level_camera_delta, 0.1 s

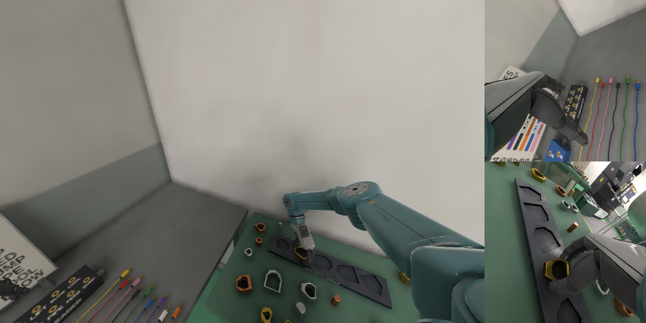R 248 659 390, 0 100 1, 22 0 -97, 51, tips 15 11 124, 24 75 125, 6 79 125. L -471 433 113, 0 100 0, 42 0 -91, 96, tips 15 12 123, 21 -106 124, 4 -106 125. Base. Head -25 30. Camera 690, 0 50 87, 100 0 0

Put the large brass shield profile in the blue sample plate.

R500499500500500500502t500500500i500502500m500502500 B500500500 E501501
